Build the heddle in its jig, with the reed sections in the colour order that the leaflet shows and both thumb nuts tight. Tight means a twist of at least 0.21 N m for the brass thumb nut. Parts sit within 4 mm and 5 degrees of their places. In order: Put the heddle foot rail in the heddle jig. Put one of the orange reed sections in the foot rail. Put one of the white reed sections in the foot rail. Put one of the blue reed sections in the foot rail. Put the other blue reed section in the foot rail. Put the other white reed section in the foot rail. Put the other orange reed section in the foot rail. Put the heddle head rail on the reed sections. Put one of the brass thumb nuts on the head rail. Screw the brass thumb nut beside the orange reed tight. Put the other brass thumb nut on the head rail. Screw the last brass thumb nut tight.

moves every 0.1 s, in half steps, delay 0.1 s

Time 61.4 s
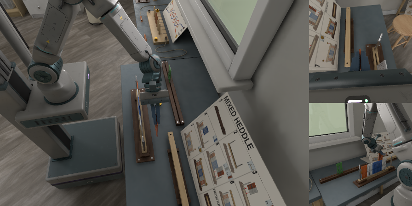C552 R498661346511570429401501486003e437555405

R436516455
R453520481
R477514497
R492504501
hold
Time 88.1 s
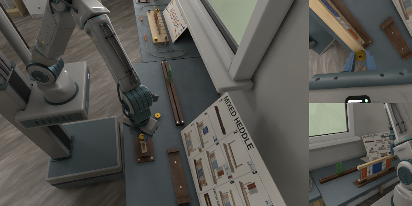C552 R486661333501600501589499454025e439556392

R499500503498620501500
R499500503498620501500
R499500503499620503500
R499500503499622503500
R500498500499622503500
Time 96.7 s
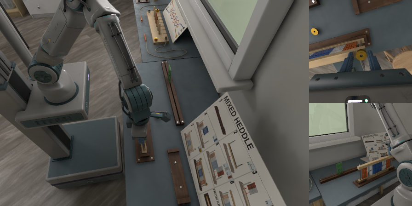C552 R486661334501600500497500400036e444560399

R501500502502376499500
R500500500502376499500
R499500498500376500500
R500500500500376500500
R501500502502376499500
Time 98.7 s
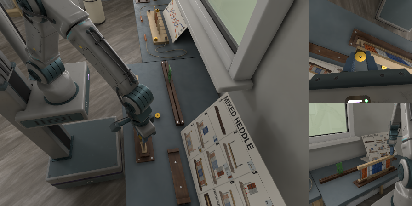C552 R486661333501600500441500581026e427552375

R499500503500576500500
R499500503500608500500
R499500503501616502500
R499500503499618503500
R499500503499618503500
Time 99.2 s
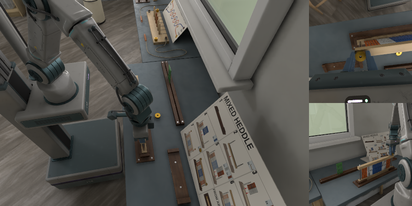C552 R486661333501600501502499600026e429552378

R499498503498618501500
R499498503498618501500
R499498503498618501500
R498500501498618501500
R498500501499618503500
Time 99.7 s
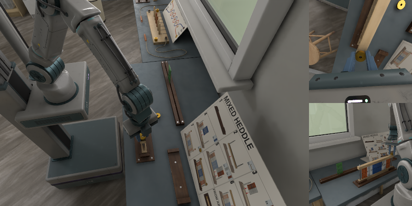C552 R486661334501600501588499548025e434554385

R498498501499616503500
R498498501499616503500
R496498502499616503500
R498498501499618503500
R498498501501618502500
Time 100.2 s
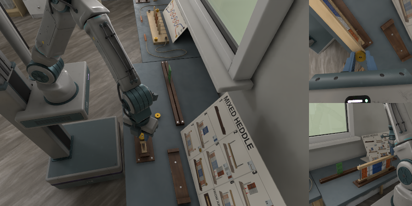C552 R486661334501600500585499448025e439556392

R498498501501616502500
R498498501499616503500
R498498501499616503500
R498498501499616503500
R498500501498616501500
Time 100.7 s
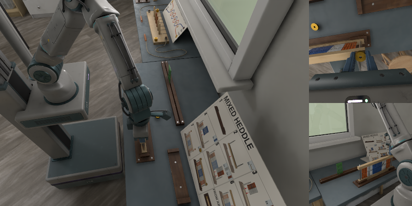C552 R486661334501600501507501400025e445561400

R498500501498616501500
R498500501499586503500
R498500501499542503500
hold
hold
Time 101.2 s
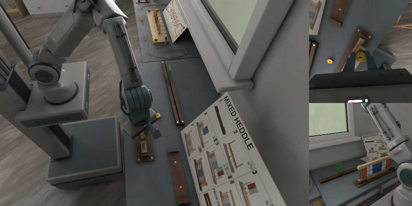C552 R486661334501600501425502433025e451566406

R498500501499498503511
hold
hold
R497500499500468500500
R498500501500420500500
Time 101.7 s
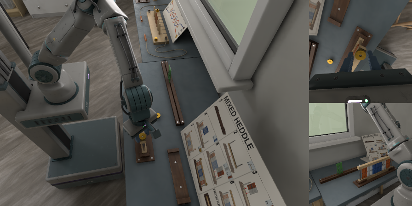C552 R486661334501600501425501434036e451567406

R500500500502388499500
R500500500502376499500
R500500500502376499500
R500498500500376500500
R500500500501376497500
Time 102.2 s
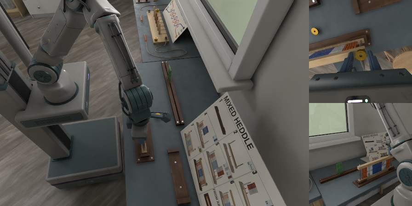C552 R486661334500600501508501400036e445560399

R500500500502376499500e477484471
R500500500502376499500
R503500501502376499500
R499500498502376499500
R499500498502376499500
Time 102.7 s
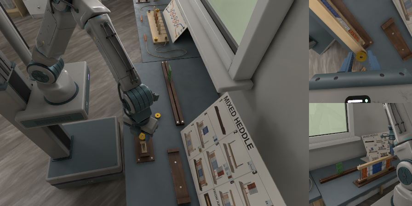C552 R486661334500600501589500454036e438556391

R501500502502376499500
R501500502502376499500
R500500500501376497500
R500500500501376497500
R498500501500376500500
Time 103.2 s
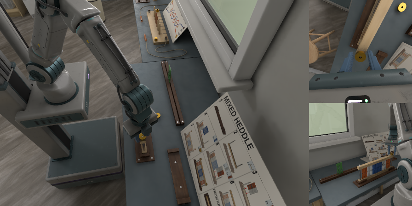C552 R486661334500600501580499560036e432553383

R500500500500376500500
R500500500502376499500
R500500500502376499500
R500500500502398499500
R500500500500434500464
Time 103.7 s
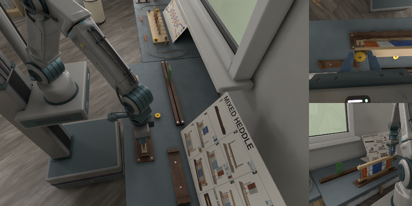C552 R486661334501600501481499598036e427552376

R500500500500468500500
R500500504500488500500
hold
hold
R499500503500530500500
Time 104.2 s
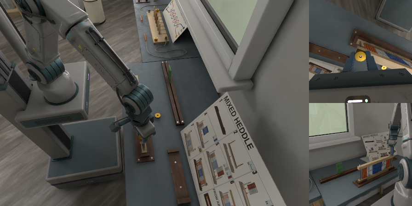C552 R486661333501600500441500581026e426552374

R499500503500576500500
R499500503500608500500
R499500503500616500500
R499500503499618503500
R499500503499618503500
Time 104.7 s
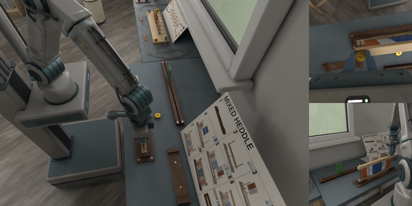C552 R486661333501600501502499600026e429552378

R499498503499618503500
R499498503500618500500
R499498503498618501500
R499500503498618501500
R498500501499616503500
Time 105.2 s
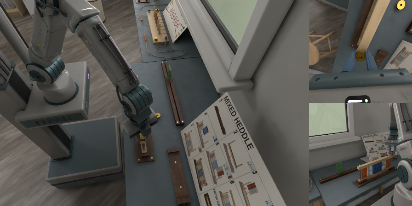C552 R486661334501600501588499548025e433553384

R498498501499616503500
R498498501499618503500e528514536
R498498501499618503500
R498498501499616503500
R498498501499616503500
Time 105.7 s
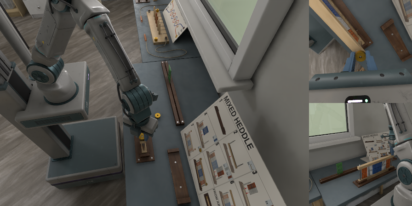C552 R486661334501600500590499456025e439556392

R498498501499616503500
R498498501501616502500
R498498501498616501500
R498498501499616503500
R498500501499616503500
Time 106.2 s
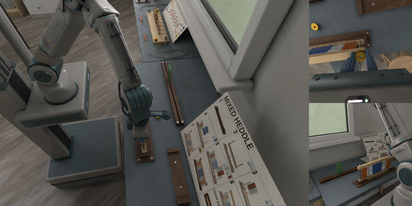C552 R486661334501600501497501400025e445561400

R498500501499616503500
R498500501498586501500
R498500501498542501500
hold
hold
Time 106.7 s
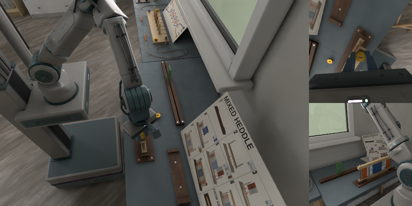C552 R486661334502600501426502433025e451566406

R498500501499498503511
hold
hold
R500500500500468500500
R500500500500420500500
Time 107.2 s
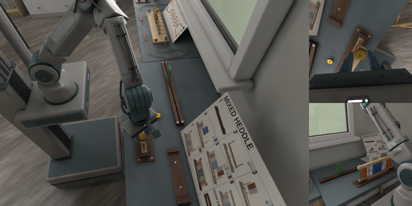C552 R486661334501600501425501433036e451567407

R497500499502388499500
R500500500502378499500
R500500500502376499500
R500500500500376500500
R500500500500376500500
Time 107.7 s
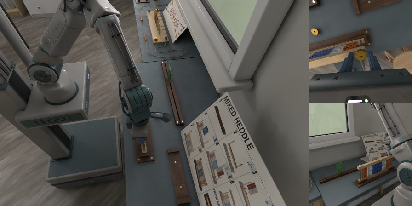C552 R486661334501600501497501400036e445560399

R501500502502376499500
R500500500502376499500
R499500498502376499500
R500500500502376499500
R500500500502376499500
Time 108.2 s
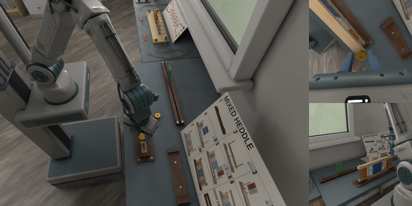C552 R486661334500600500593500464036e438555390

R500500500502376499500
R500500500502376499500
R500500500502376499500
R500500500502376499500
R500498500502376499500
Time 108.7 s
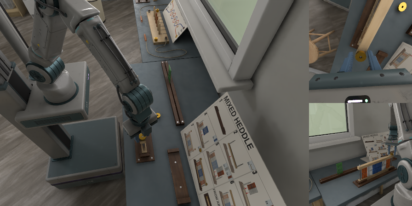C552 R486661334501600501573499568036e432553382

R501500502502376499500
R501500502501376497500
R500500500501376497500
R499500498500398500500
R500500500500434500464e496500495
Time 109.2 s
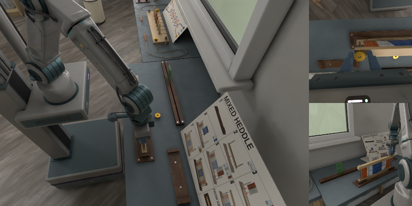C552 R486661334501600501470499595036e427552376

R501500502500468500500
R501500502500488500500
R499500503
hold
R499500503500530500500
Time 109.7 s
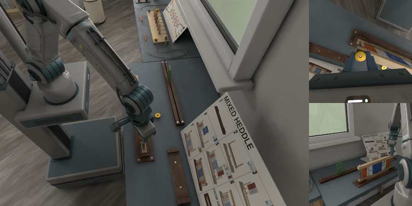C552 R486661333500600500441500581026e427552375

R499500503500574500500
R499500503500606500500
R499500503500616500500
R499498503499618503500
R499498503499618503500
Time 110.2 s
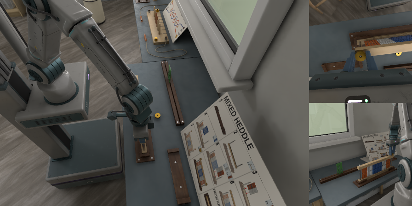C552 R486661333501600501501499600026e429552378

R499500503499616503500
R499500503498616501500
R499498503498616501500
R498498501498616501500
R498498501501614502500
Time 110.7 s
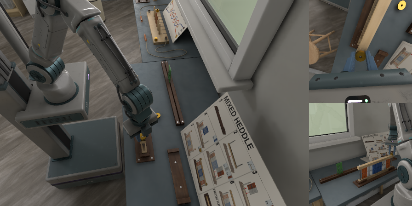C552 R486661334501600500587499549025e434554385

R498500501501614502500
R498498501499614503500
R498498501499616503500
R498498501499616503500
R498498501499614503500
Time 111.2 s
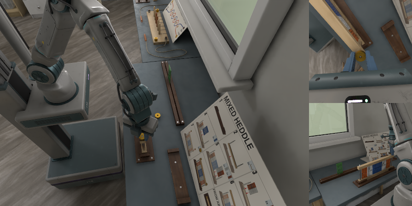C552 R486661334501600501587499450025e439556392

R498498501499614503500
R498498501499614503500
R498500501499616503500
R498500501498616501500
R498500501498614501500
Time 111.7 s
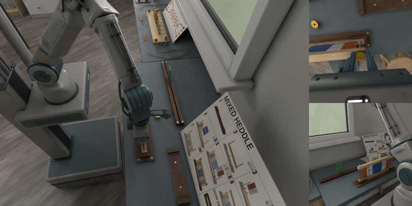C552 R486661334501600501501501400025e445561400

R498498501498614501500
R499498503499586503500
R499500503499542503500
hold
hold
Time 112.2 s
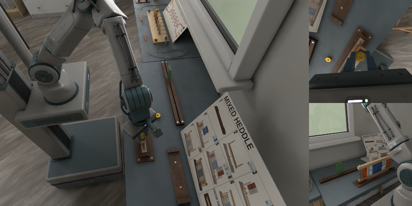C552 R486661334501600501430501429025e451566406

R500500500500500500500
hold
hold
hold
R498498501500500500520
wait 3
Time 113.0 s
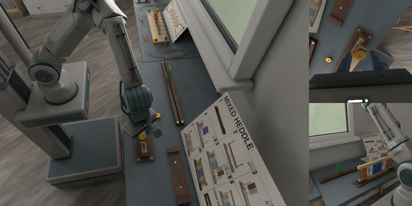C552 R486661334501600501429501429045e451566406

R500498500500498500500
R500484500500484500500
R502470504500464500500
R506466519500452500503
R514472538499450498508
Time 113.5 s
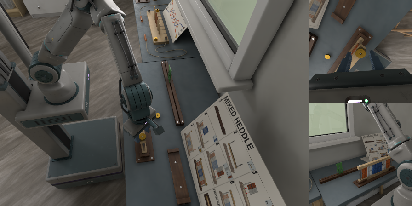C552 R486658334501600501439501421045e449564405

R528488566498452494500
R538508590497454493500
R539528594497438488500
R534538581497420482500
R525542561502408478500
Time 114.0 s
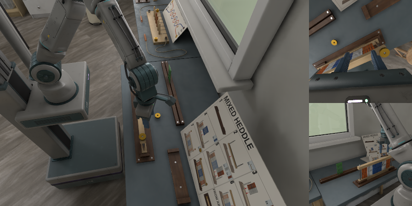C552 R492656349505600500474501403053e440557412

R521544550506404478503
R519546544510404478500
R516546543513404479500
R512544545516402482500
R510544546520402485500e539532447
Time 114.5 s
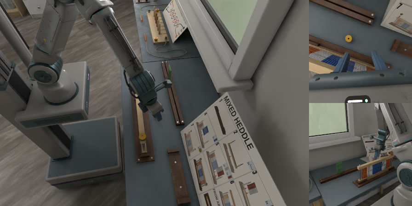C552 R499667364520597513555500416056e437555400

R510542544523406488500
R506540541523412493500
R503530529517430495500
R500520522512452497500
R500508511508476499500
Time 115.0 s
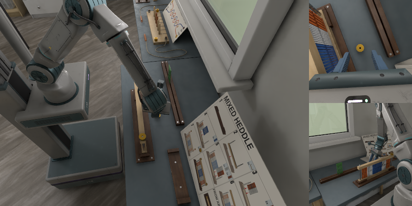C552 R501679376505590543599500490056e448565389

R499504503
hold
hold
R500518506
R501538513498500501494
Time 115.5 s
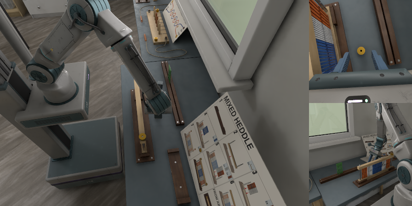C552 R501680377501589546600499500056e450567387

R500552520
R500554520500500500490
R499548518
R500540515
R500524511
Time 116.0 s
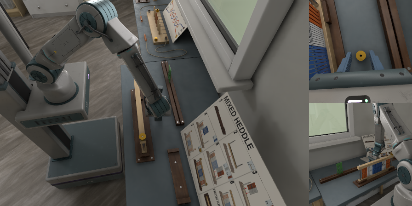C552 R501692382500589546600500500044e455573387

R500510504500500500460
R500502500500500500460
R500500500500500500490
R500500500500500500490
R499496498500500500490
R501476491
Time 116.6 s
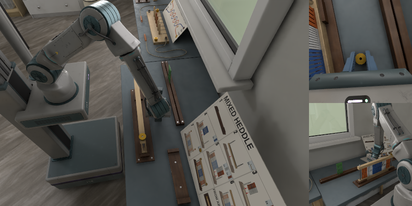C552 R501695383500589546600500500025e457574387

R500448485
R496416480
R492396480
R482384499500502500500
R471386525500504500500
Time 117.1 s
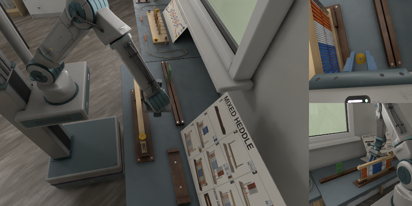C552 R500676379501589546600499500025e449566388

R459396552500506500500
R448412567500508500500
R434442580501508502500
R427468589501510502500
R427488589500510500500
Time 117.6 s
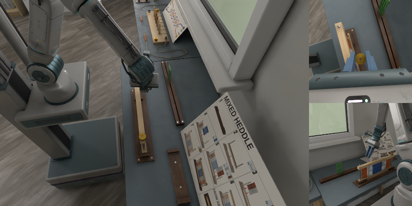C552 R489655393504589546600499494025e426548397

R433496582500508500500
R452504557
R473512533501502502500
R490510513
R497504503500502500500
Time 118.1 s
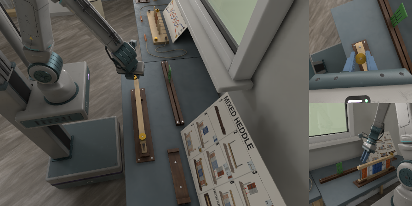C552 R474655411506589546599500488025e411541401

R500500500
hold
R501500502
R502500516
R504500531
